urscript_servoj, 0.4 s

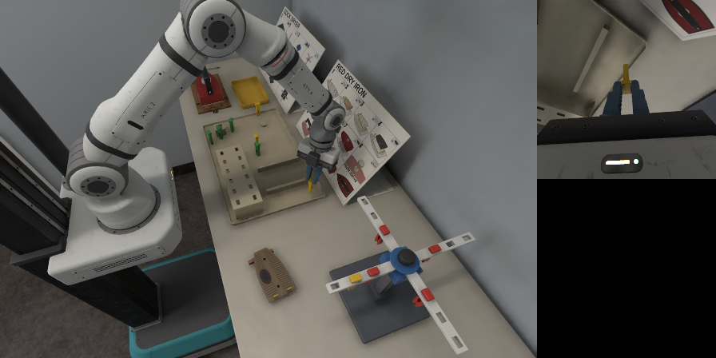R joints -1 44 99 -10 47 -32, 582 -23 107, -17 -13 -98, 64 -77 -1, 14. Torso joints 569. Base. Camera 306 -519 811, 16 60 -78, 95 -31 -4
servoj([-0.0099, 0.7744, 1.7245, -0.1759, 0.8206, -0.5537])
rq_move(223)
set_torso([0.569])
set_base([0.000, 0.000, 0.0000])

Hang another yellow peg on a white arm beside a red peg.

servoj([0.1103, 0.6205, 1.6798, -0.1943, 0.9776, -0.8459])
rq_move(255)
